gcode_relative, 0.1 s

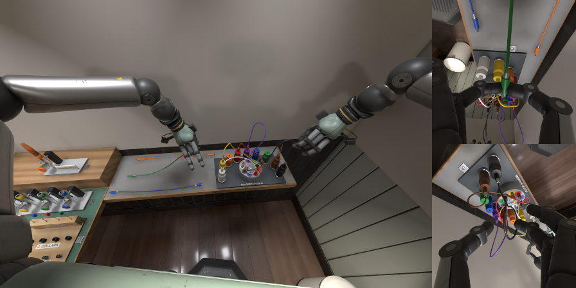R 561 -291 1102, 7 49 -87, -92 36 13, 30, tips 0 -25 145, 23 41 147, 0 23 147, -23 41 147. L 556 123 1029, 7 -39 -92, 99 16 1, 4, tips 0 12 128, 23 -89 140, 0 -9 130, -23 -89 140. Base. Camera 135 6 1513, 69 6 -72, 8 -100 0

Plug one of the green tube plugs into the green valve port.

T1 G91 G1 X-2.4 Y9.9 Z3.6 A-0.2 B-0.5 C-1.6 S30.2
T2 G91 G1 X0.2 Y-1.8 Z27.5 A-4.2 B-0.7 C0.1 S0.0
